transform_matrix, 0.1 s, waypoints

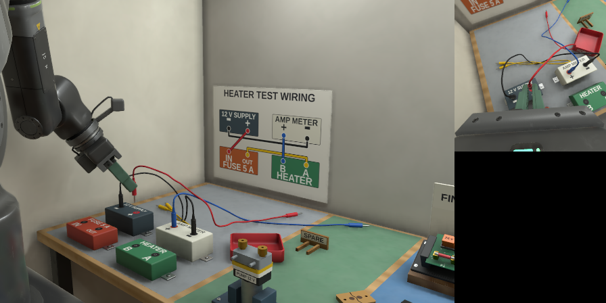R 493 313 104, 56 -21 -80, -36 -93 -1, 7. Base. Camera -28 -394 347, 75 63 -20, 64 -77 0
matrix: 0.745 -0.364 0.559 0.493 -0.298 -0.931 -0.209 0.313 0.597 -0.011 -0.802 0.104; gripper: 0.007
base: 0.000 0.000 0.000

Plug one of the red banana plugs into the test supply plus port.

matrix: 0.753 -0.346 0.560 0.494 -0.276 -0.938 -0.208 0.312 0.598 0.002 -0.802 0.094; gripper: 0.000
